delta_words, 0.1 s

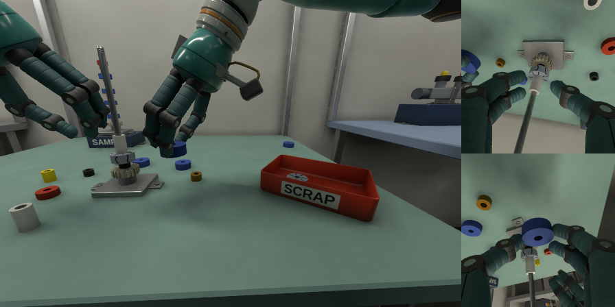R -88 57 245, -47 88 2, -23 -10 -97, 30, tips 0 -25 145, 12 24 147, -12 20 146. L -219 35 241, 23 87 44, -97 19 14, 29, tips 0 24 145, 12 -23 147, -12 -22 147. Base. Head -19 18. Camera 164, 0 30 95, 100 0 0

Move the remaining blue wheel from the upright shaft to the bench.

R right 8 down 48 near 3 tipaway 0 close 17t500509497i500490497m500496499 L right 9 down 11 away 21 tipaway 0 open 1t500500500i500500500m500500500 E501500
